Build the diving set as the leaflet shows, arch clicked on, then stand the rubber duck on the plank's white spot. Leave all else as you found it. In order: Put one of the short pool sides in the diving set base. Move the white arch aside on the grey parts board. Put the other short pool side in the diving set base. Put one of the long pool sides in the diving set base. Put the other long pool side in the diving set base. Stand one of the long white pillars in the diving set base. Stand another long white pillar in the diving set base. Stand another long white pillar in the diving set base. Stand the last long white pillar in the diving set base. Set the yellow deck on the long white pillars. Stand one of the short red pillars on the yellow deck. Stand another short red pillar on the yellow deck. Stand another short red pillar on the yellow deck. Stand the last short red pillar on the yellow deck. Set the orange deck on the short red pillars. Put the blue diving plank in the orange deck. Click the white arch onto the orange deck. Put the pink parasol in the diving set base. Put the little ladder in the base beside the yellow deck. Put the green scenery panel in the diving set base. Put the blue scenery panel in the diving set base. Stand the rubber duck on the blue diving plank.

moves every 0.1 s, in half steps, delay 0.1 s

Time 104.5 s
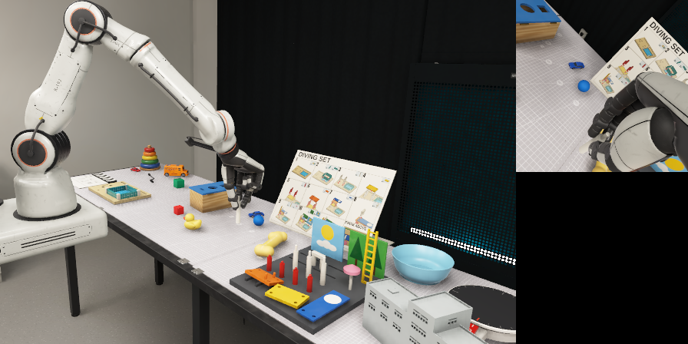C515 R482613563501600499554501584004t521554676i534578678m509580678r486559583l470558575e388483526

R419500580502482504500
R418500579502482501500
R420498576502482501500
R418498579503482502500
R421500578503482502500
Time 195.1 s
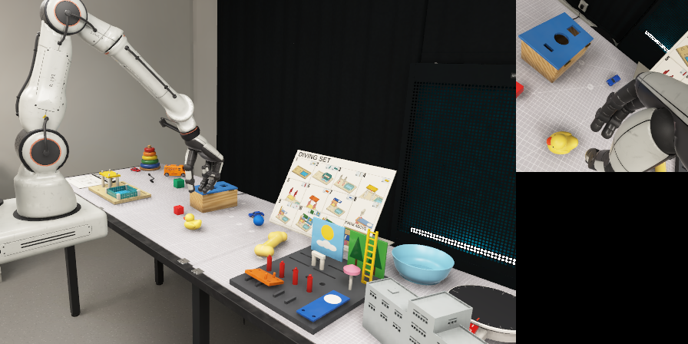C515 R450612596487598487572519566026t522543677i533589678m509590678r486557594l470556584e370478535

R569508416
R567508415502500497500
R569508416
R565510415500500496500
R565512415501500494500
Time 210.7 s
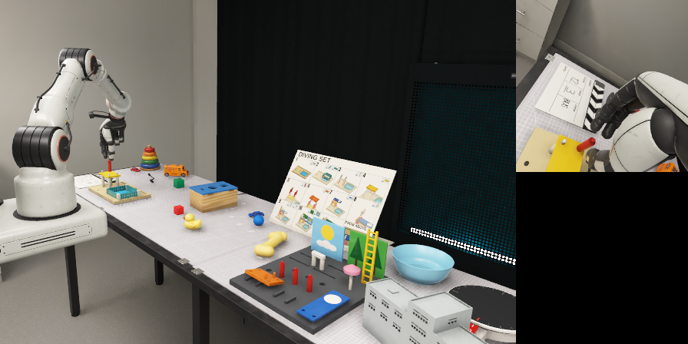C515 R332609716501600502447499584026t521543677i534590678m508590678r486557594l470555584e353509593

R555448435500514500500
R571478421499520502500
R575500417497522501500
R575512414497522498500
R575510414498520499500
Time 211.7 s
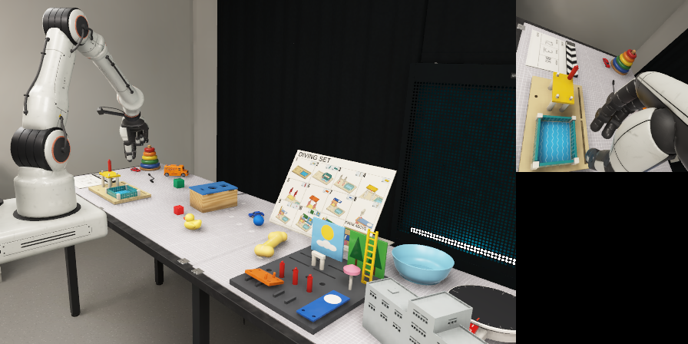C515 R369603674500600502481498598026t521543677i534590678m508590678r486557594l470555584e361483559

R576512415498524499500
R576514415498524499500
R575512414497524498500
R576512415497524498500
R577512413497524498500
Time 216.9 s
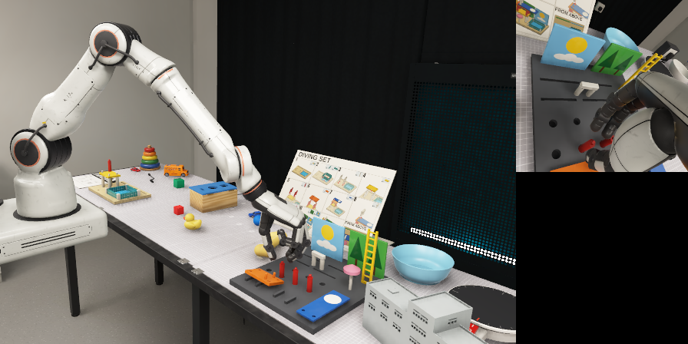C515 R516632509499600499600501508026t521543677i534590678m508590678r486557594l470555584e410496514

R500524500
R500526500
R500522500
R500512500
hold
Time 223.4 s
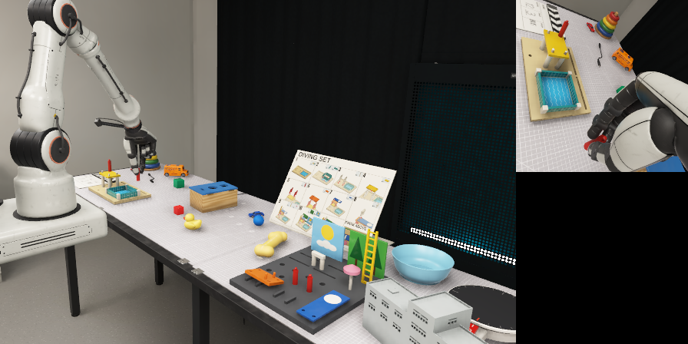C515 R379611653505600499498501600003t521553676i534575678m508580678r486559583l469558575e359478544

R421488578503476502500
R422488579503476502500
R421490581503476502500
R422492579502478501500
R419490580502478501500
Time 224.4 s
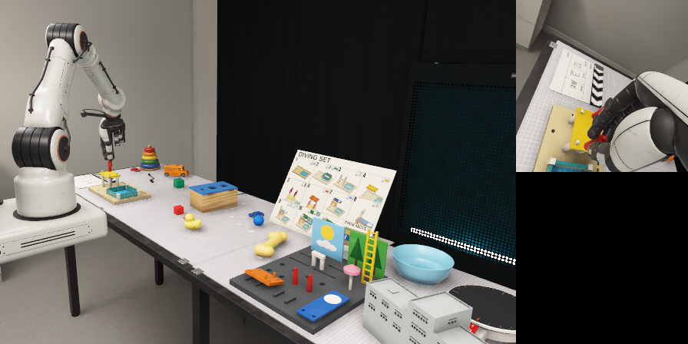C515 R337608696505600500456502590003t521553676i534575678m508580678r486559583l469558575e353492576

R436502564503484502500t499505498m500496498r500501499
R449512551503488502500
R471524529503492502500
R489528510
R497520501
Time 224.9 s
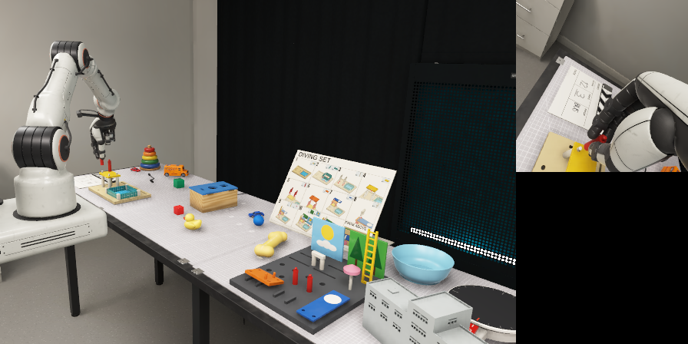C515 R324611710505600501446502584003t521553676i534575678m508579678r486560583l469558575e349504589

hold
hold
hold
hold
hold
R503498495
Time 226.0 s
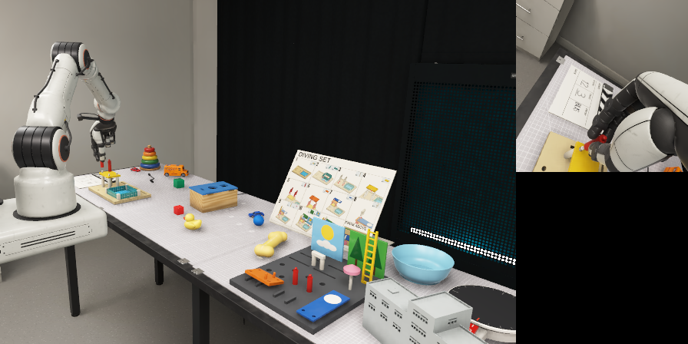C515 R324613710504600502446500584003t521553676i534575678m508579678r486560583l469558575e349505590

R502512497502500504500
R501510498
R499506497502500501500
R499504497
R499502497
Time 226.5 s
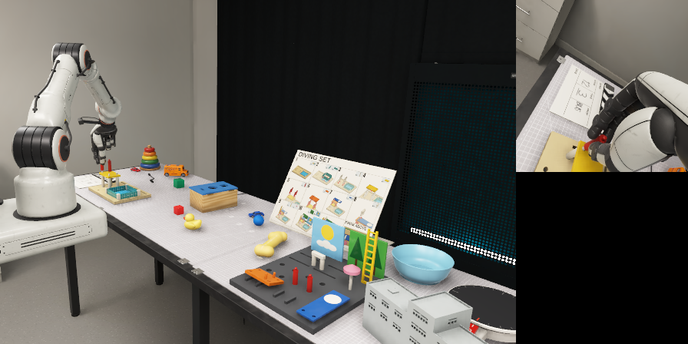C515 R324616710503600504446498584003t521553676i534575678m508579678r486560583l469558575e349506590

R499504497
R499504497
R501504498
R501502498
hold
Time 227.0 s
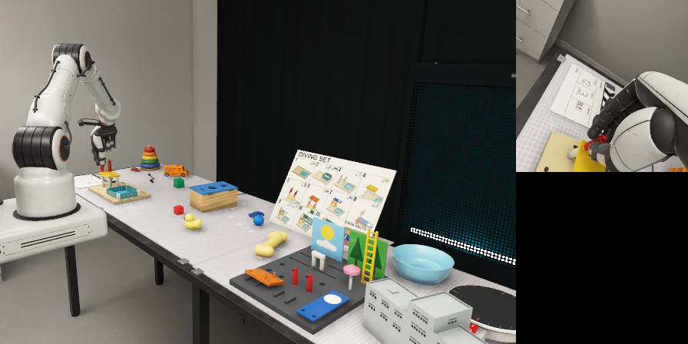C515 R324618710503600504446498584003t521553676i534575678m508579678r486560583l469558575e349506591

hold
R499504497
R499508497t500503499i500499500m500497499
R499506497t500501500m500499500
Rt500499500i500501500m500501500
Rt500499500i500502500m500502500
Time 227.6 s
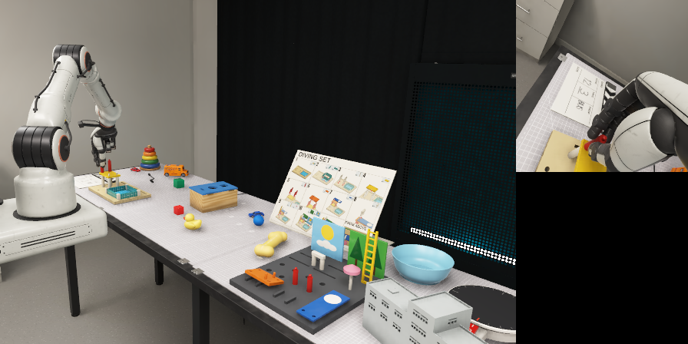C515 R324619710503600504446498584004t521552676i534575678m508580678r486560583l469558575e349507591

Rt500498500i500503500m500502500
Rt500498500i500503500m500503500
Rt500494500i500507500m500505500r500499502l500499502
Rt500492500i500512500m500508500r500498506l501498504
Rt500494500r500498507l501497504
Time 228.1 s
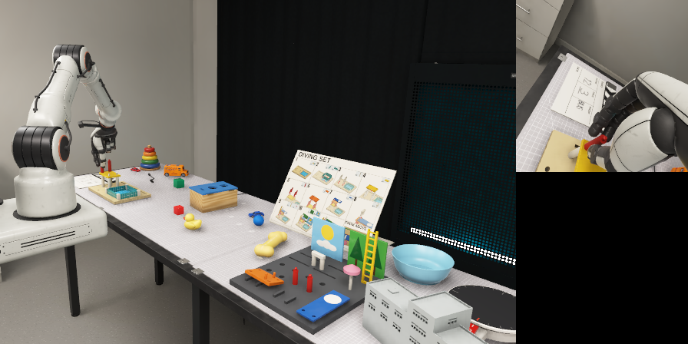C515 R324620710503600504446498584014t521548676i534581678m508585678r486559584l469557576e349507591

Rr500499506l501498504
Rt501499500r500499504l501499503
Rr500500503
Rr500500503l500500502
Rl500500502
hold
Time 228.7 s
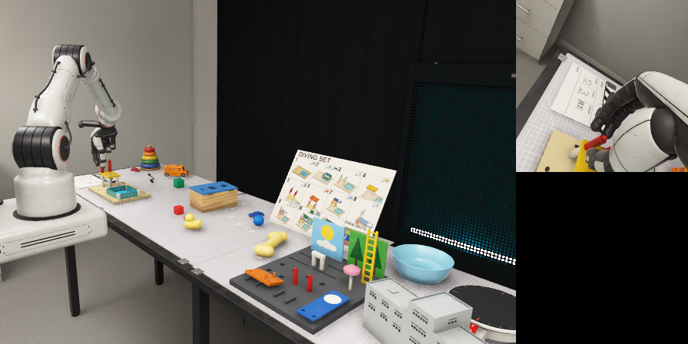C515 R324620710503600504446498584026t521543676i534590678m508590678r486557593l470555583e349507591

Rl500501502
hold
R500496496
R500480496
R502460497
R505432496
R512416488500502500500
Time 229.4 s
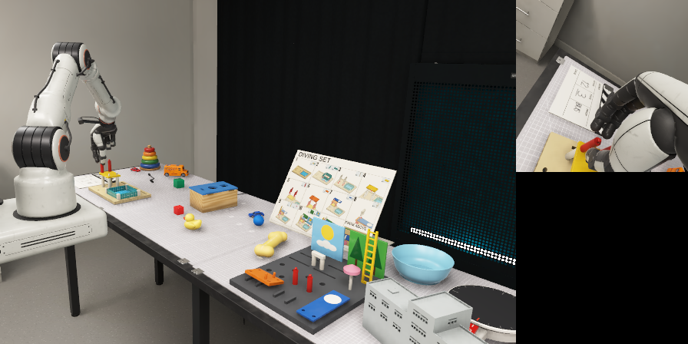C515 R324614710502600504446498584026t521543676i534590678m508590678r486557594l469556585e349505590

R535420469500506500500
R559446449499510502500
R577474437499512502500
R585496432498514499500
R586508430498514499500
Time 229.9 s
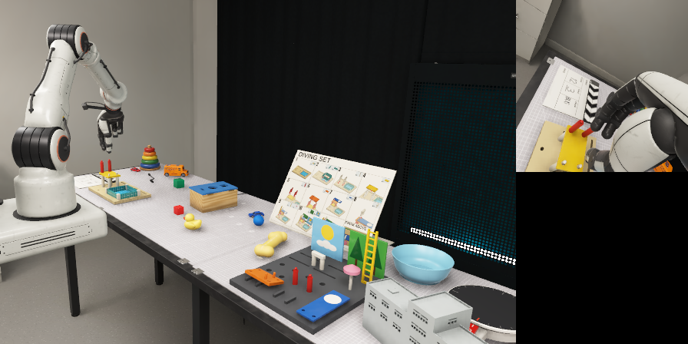C515 R338600699502600505453496588026t522543676i534590678m508590678r486557594l469556585e353493577

R584510429497514501500
R585510428496516500500
R584510429497516498500
R585510428498514499500
R585510428498514499500
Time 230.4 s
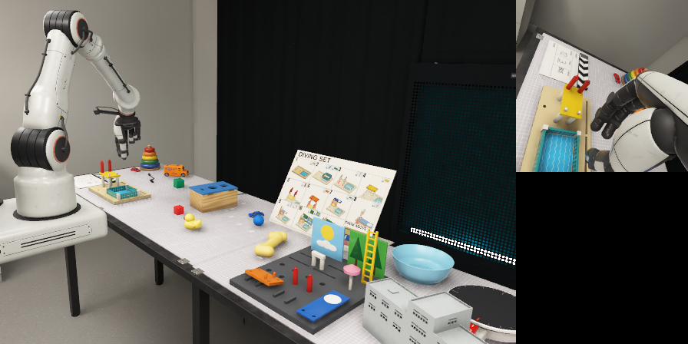C515 R361602680502600504467497594026t522543676i534590678m508590678r486557594l469556585e359485563

R586510426498514499500
R585510425497516501500
R583510424497516501500
R581512423497514498500
R580512424497514498500
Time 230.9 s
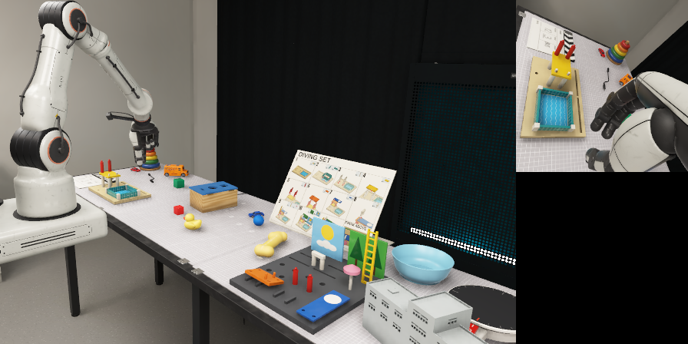C515 R383605660501600504481496598026t522543676i534590678m508590678r486557594l469556585e363480550

R580510424498514499500
R582510421498516499500
R578510423497516498500
R579510422497514498500
R581512420497514501500
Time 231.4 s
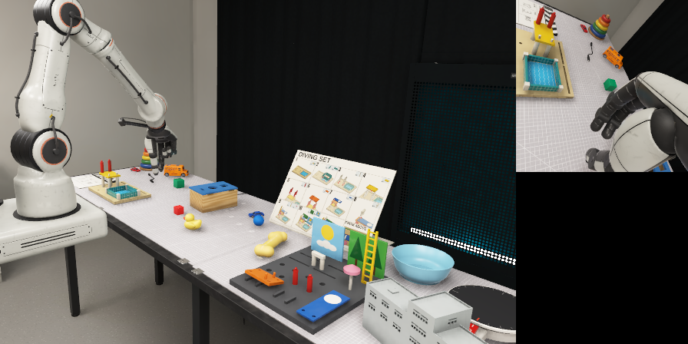C515 R404607639502600504495497600026t522543676i534590678m508590678r486557594l469556585e365478541

R578512421497514501500
R578512421497516498500
R577510422497516498500
R578510421497514498500
R576510420496514500500
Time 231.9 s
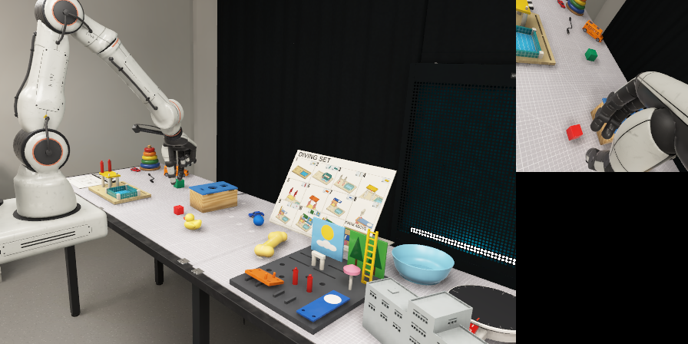C515 R425610618502600503509497600026t522543676i534590678m508590678r486557594l469556585e367477535

R576512420496516500500
R578512421498516499500
R576512420498514499500
R577510418496516500500
R575510417496516500500
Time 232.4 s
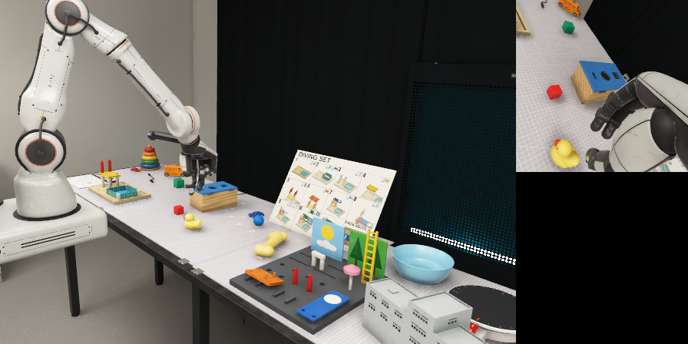C515 R446613596501600503522497597026t522543676i534590678m508590678r486557594l469556585e373478532

R575510417498516499500
R575510417498516499500
R575510417496514500500
R575510417496514500500
R574510416497516498500
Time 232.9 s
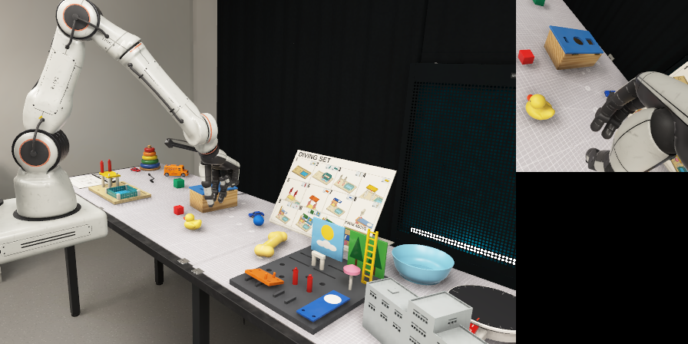C515 R466615574501600502536498593026t522543676i534590678m508590678r486557594l469556585e383481529

R571508417498516499500
R571508417498516499500
R571510417498514499500
R569510416497514498500
R568508413497516498500
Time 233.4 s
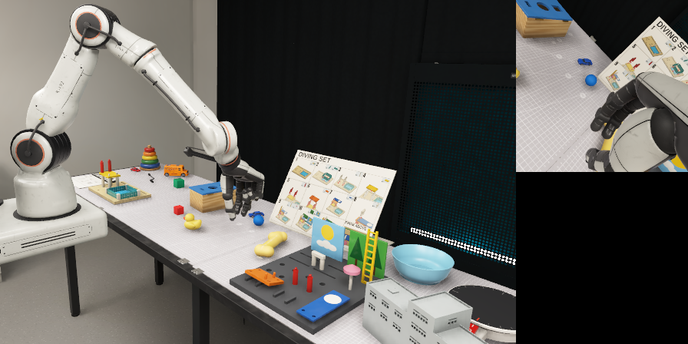C515 R485618551500600502549498587026t522543676i534590678m508590678r486557594l469556585e395486523

R568508413497516498500
R565508415498516499500
R565508415498514499500
R565508415498514499500
R566508413497516498500
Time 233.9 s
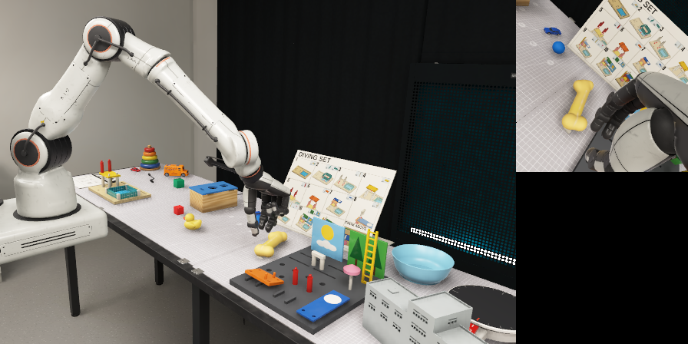C515 R504621528500600501561499579026t522543676i534590678m508590678r486557594l469556585e406493514

R563508414497516498500
R563508414497514498500
R562508416498514499500
R551514430498512499500
R537522450498510499500
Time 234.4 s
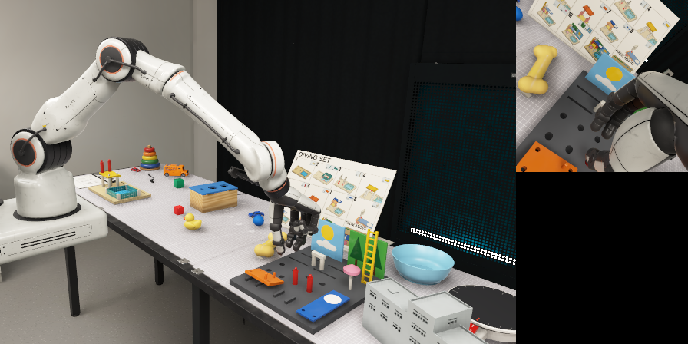C515 R521624504499600500571501570026t522543676i534590678m508590678r486557594l469556585e417505504

R521528473
R507530492498502496500
R499518502
hold
hold
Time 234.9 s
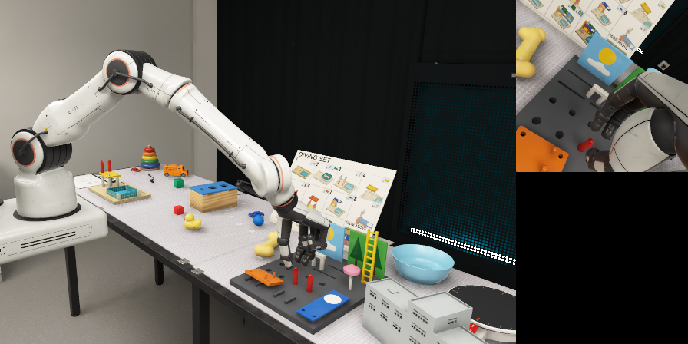C515 R525630499499600499573501568026t522543676i534590678m508590678r486557594l469556585e421512501

hold
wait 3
R496498502
hold
R496498502
hold
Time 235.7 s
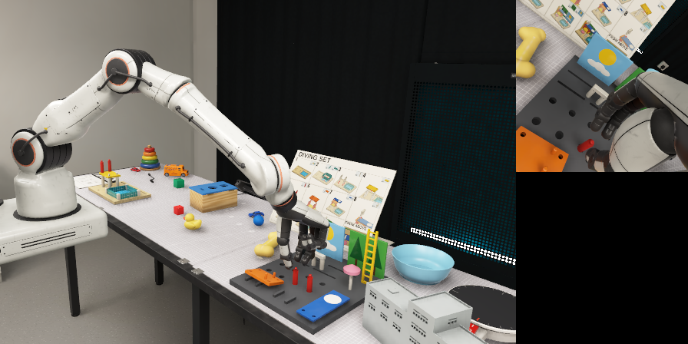C515 R525630499500600499573501568026t522543676i534590678m508590678r486557594l469556585e421511501

R497498501
R497500501
R497508501
R499518502
R500524500
R500528500
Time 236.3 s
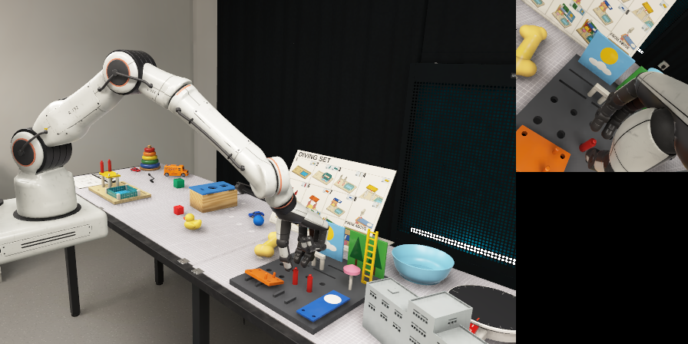C515 R525632499500600499573501568026t522543676i534590678m508590678r486557594l469556585e422512501

R500528500
R497524501
R497512501
hold
R497496501500502500500
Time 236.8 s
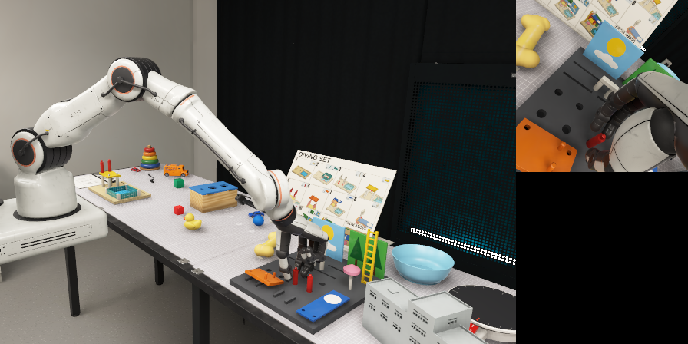C515 R525639499499600499573501568026t522543676i534590678m508590678r486557594l469556585e424516500

R497498501t500502500i500498500m500497500
Rt500504500i500496500m500495500
Rm500495500
Rt500503500i500496500m500495500
Rt500503500i500496500m500495500
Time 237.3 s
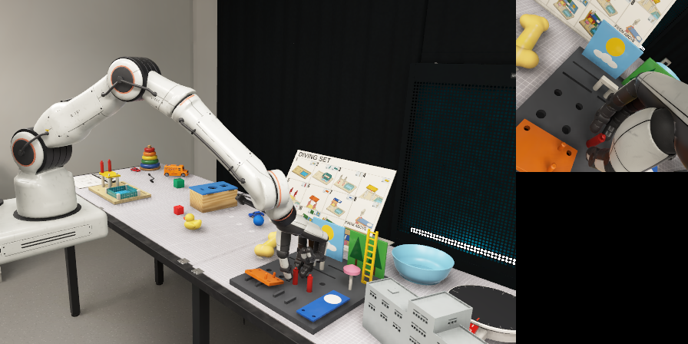C515 R525639499499600499574501567019t522546676i534587678m508586678r486557594l469556585e424516500

Rt500503500i500496500m500495500
Rt500503500i500496500m500495500
Rt499503500i500496500m500495500
Rt499503500i500496500m500495500
Rt500504500i500495500m500495499
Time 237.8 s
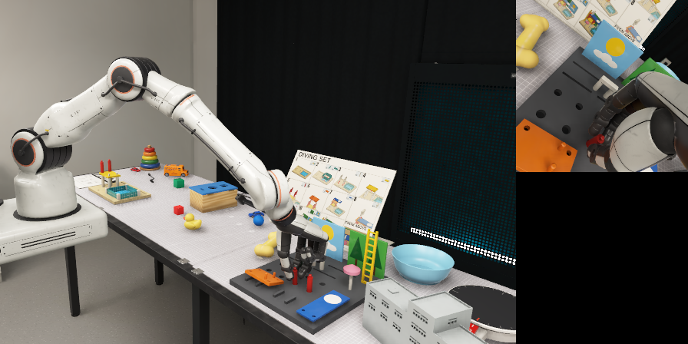C515 R525639499499600499574501567007t522550676i534581678m508578678r486557594l469556585e424516500

Rt500499500i500495500m500500499
Rt500503499i499499499m500499499r500500499l501500499
R498496499t500505498m500499499r500500496l501500496
R498486499t501505499
R497474501i500498499r500500496l500500496
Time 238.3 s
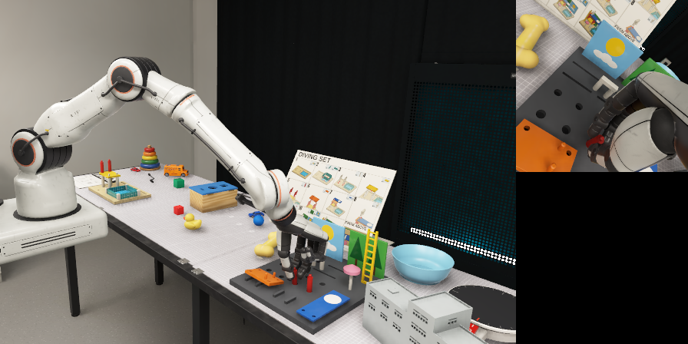C515 R525639499499600499574501567004t521551676i534579678m508575677r486557593l470556583e424516500

R497468501r500501496l500501497
R497472501
R499482502t500503499m500498500r500501497l500501498
R499492502
hold
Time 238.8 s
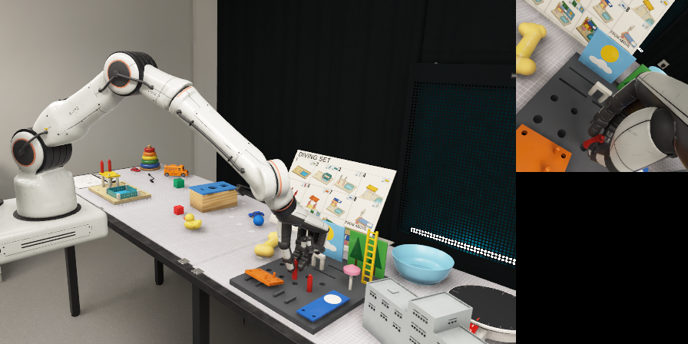C515 R525633499500600499574501567004t522552676i534579678m509575678r486558587l470557578e422513501

hold
R498480499
R496460502
R489436510500498500500
R477426523500494500500
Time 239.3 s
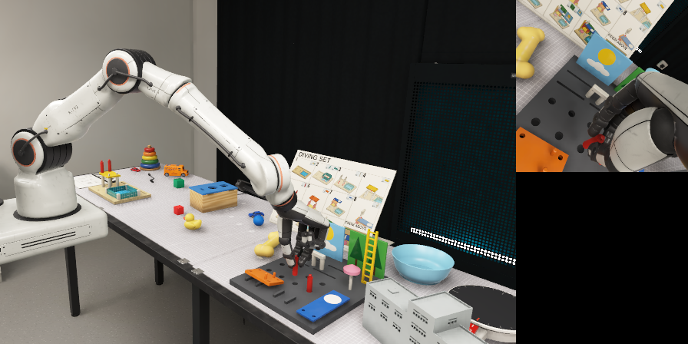C515 R525629499500600499574501567003t522552676i534579678m509575678r486558586l469557578e421511501

R456440546500490500500t500504499i499497499r499501499
R435468570500488500500l501500499
R425486583500486500500t500505499i499496499r499501498l501501498
R426492581499484502500r500501498
R426496581501484503500r500501498
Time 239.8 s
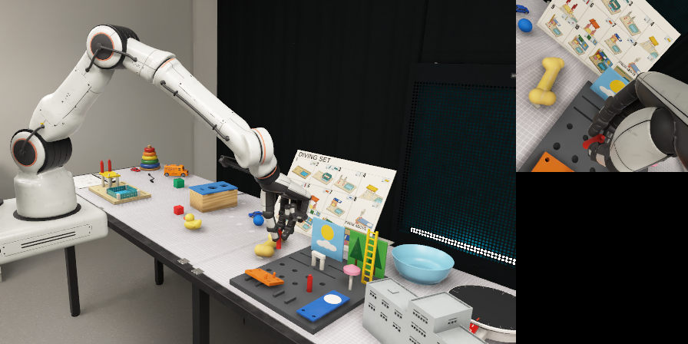C515 R512617514501600498568500574003t521552676i534579678m509575678r486559585l470557577e409497509

R425496583501484503500
R425494583502484501500
R426494581502484501500
R426494581501484503500
R425494583501482503500
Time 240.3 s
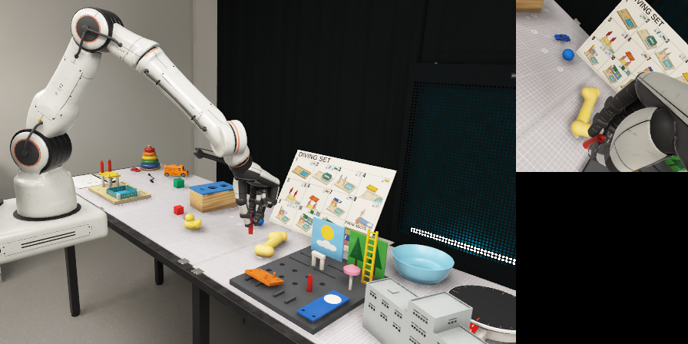C515 R493616536502600498556501583003t521553676i534579678m509575678r486559583l470558576e397487517

R425496583502482501500
R425496583502484501500
R426494581502484501500
R423494582502482501500
R426494581501484503500
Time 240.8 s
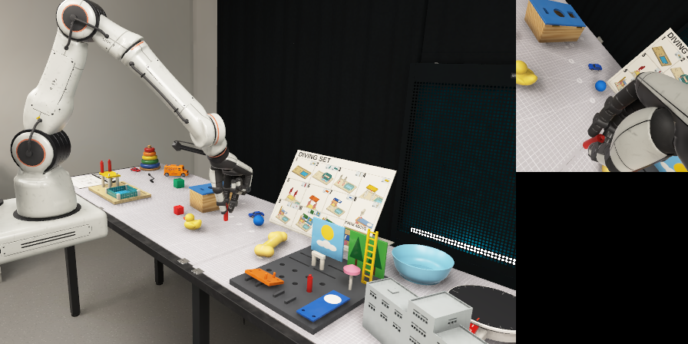C515 R473614558502600497542501591003t521553676i534579678m509575678r486559583l470558576e385481525

R426496581501484503500
R426494581502482501500
R426494581502482501500
R427494580502484501500
R424494580503484502500
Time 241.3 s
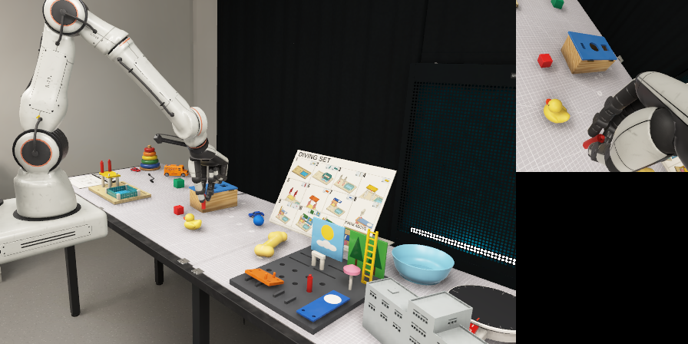C515 R453613580503600497527502596003t521553676i534579678m509575678r486559583l470558576e374478529

R427494580503484502500
R423494582502482501500
R426494581502482501500
R427494580502484501500
R426494581502484501500
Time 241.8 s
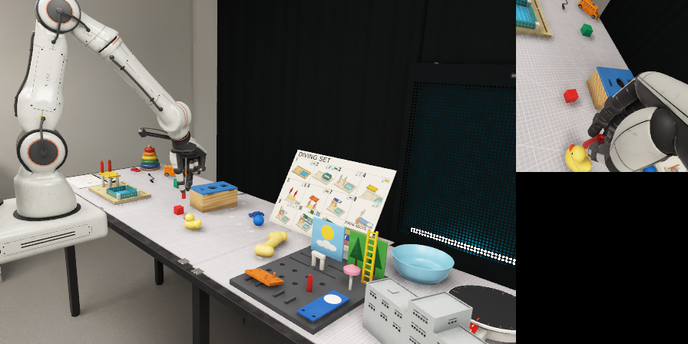C515 R433612603503600497512503599003t521553676i534579678m509575678r486559583l470558576e367477532

R423494582503482502500
R426494581503482502500
R426494581502484501500
R427494580502484501500
R427492580503484502500
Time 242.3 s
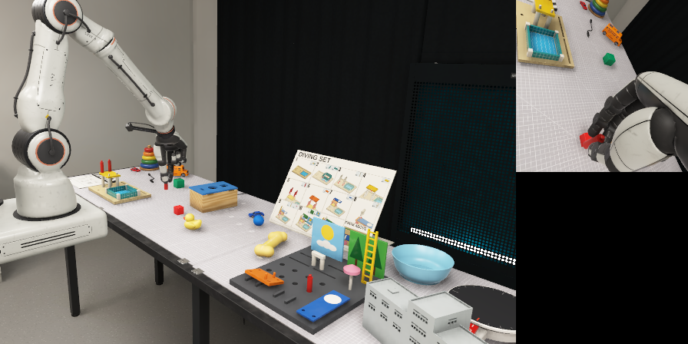C515 R413611625504600496496504600003t521553676i534579678m509575678r486559583l470558576e365477537

R427492580504484500500
R427492580504482500500
R424494580502482501500
R427494580502484501500
R427492580502484501500
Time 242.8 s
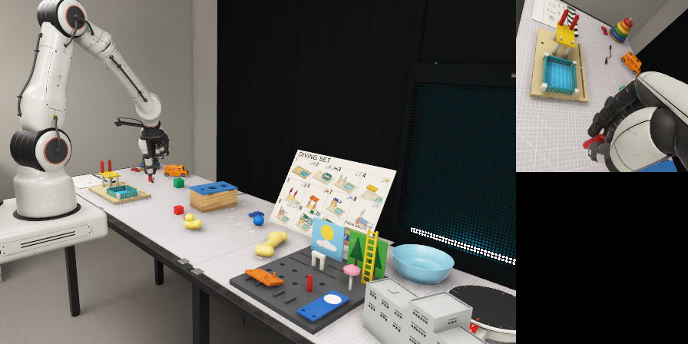C515 R393610647505600497480504598003t521553676i534579678m509575678r486559583l470558576e365479546

R428492578503484502500
R426492581503484502500
R426492581503484502500
R426492581502484501500
R427494580502486501500
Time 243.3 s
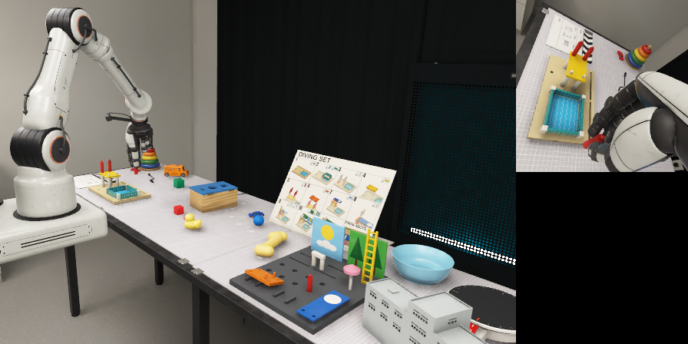C515 R373608670505600497465504594003t521553676i534579678m509575678r486559583l470558576e363484560

R427494580502486501500
R427492580503484502500
R429492579503486502500
R433494574503486502500
R440502565503488502500
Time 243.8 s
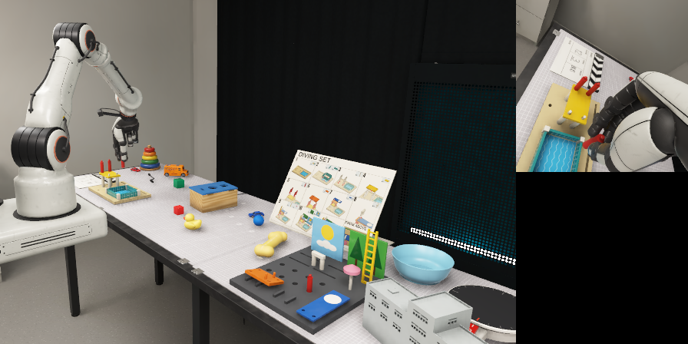C515 R353607692506600497452505588003t521553676i534579678m509575678r486559583l470558576e359493576

R453512551503490502500
R476524528
R492528509
R501518498
Rt501504499m500499500
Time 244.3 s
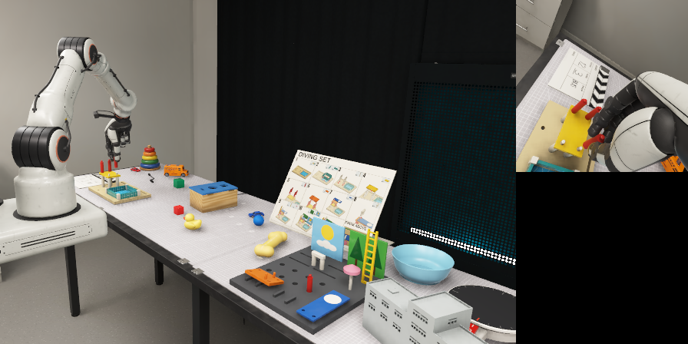C515 R343612704506600498446505584003t521553676i534579678m509575678r486559583l470558576e356502586

R501498498t501503499r500500501
Rl500499501
hold
Ri499497499r500500501
hold
hold
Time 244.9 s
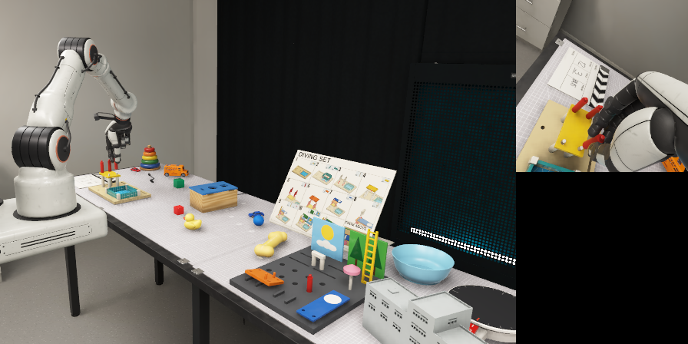C515 R343613704505600499446504584003t521552676i534579678m509575678r486559584l469557576e356502586

R500498496
R503498495
hold
hold
hold
R499504497
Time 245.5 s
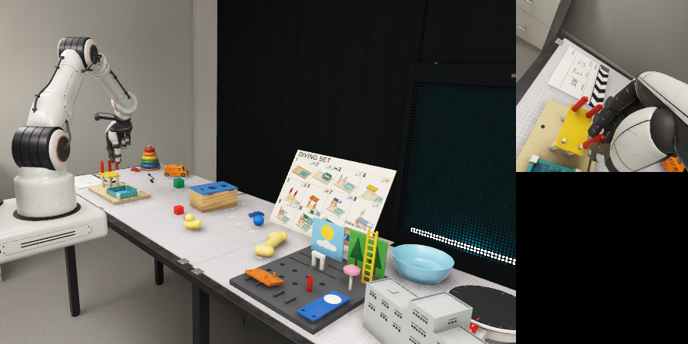C515 R343613703505600499446504584003t521552676i534579678m509575678r486559585l469557577e357501586

R499508497
R499512497502500501500
R501510498
R501508498
R499504497
